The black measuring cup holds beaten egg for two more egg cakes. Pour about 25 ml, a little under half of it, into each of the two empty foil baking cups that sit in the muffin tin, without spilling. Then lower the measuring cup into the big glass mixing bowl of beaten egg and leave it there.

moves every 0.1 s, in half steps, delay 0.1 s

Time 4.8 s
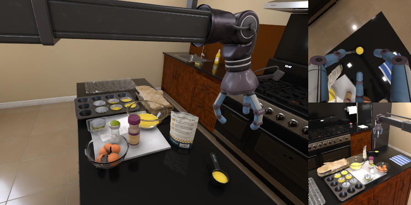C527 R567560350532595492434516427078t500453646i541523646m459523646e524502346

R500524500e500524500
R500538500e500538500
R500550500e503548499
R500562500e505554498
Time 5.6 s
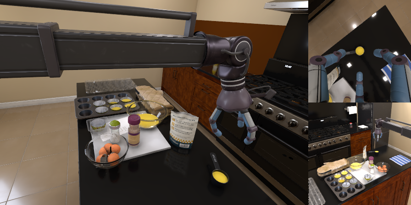C527 R568576350531595493434516427078t500453646i541523646m459523646e525517346

R498570499e503558499
R500570500e502558501
R500568500e502558501
R500568500e502558501
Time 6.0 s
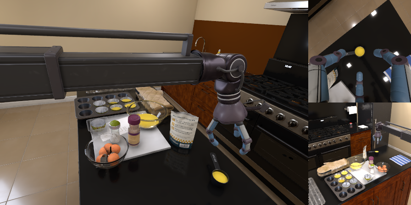C527 R568586350530595493434516427078t500453646i541523646m459523646e525527346

R500570500e502558501
R500568500e500558500
R500568500e500558500
R500568500e500558500
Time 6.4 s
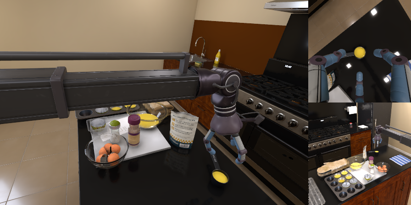C527 R568596350530595493434516427078t500453646i541523646m459523646e525537346

R498568499e500558500
R500570500e503558499
R500566500e500558500
R500560500e497558501
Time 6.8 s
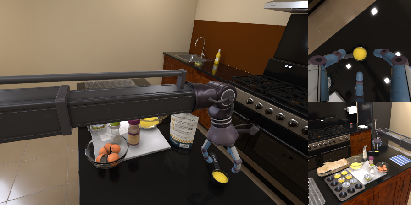C527 R567606350530595493434516427078t500453646i541523646m459523646e525547346

R500548500e495550502
R500530500e496532500
hold
hold
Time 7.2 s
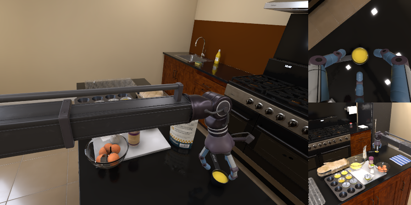C527 R568612350532595492434516427078t500453646i541523646m459523646e524554346

hold
R501500498500496500500
R501500498500488500500
R502500496500476500500
R504500497500466500500
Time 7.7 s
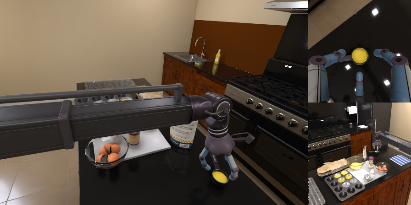C527 R568612350532595494438516423078t500453646i541523646m459523646e524554345

R504500496500460500500
R504500496500458500500
R504500496500464500500
R504500497500474500500
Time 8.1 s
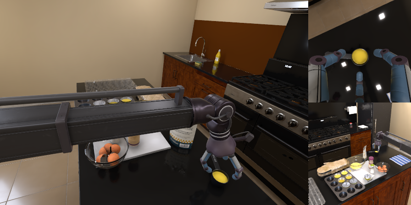C527 R568612350533595502457516411078t500453646i541523646m459523646e525554341

hold
hold
hold
hold
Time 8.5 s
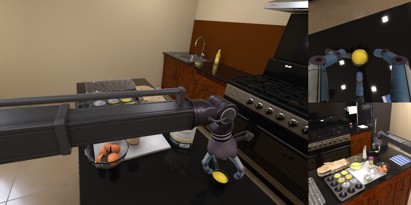C527 R569612350532595504463516409078t500453646i541523646m459523646e525554339

R500504500
R500518500e499518497
R500536500e501536498
R500554500e503550499
R500562500e503556499
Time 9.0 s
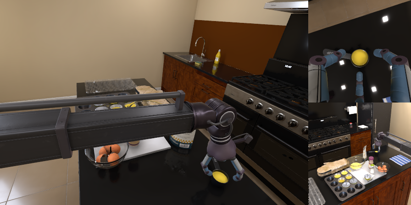C527 R569617350532595504463516409078t500453646i541523646m459523646e525558339

R500560500e501558498
R500548500e498550499
R500530500e498530499
hold
